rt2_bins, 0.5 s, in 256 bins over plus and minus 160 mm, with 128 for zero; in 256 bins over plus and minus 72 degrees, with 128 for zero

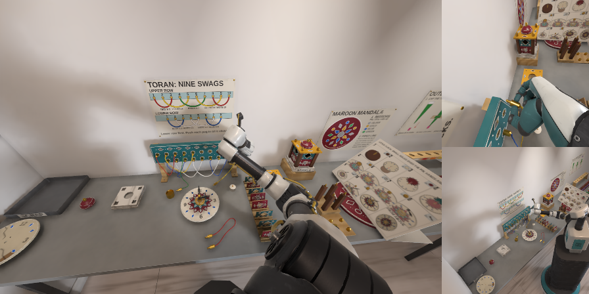R 437 -599 259, 65 -27 -71, -63 -72 -30, 2, tips 18 34 106, 19 57 108, 6 44 64, -10 43 57, -22 42 52. Base. Head -45 35. Camera 56 -68 717, 58 -58 -58, -71 -71 0

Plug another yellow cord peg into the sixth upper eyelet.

0 129 127 128 128 128 128 255 128 128 128 128 128 128 128 128 128 128 128 128 128 128 128 128 128 128 128 128
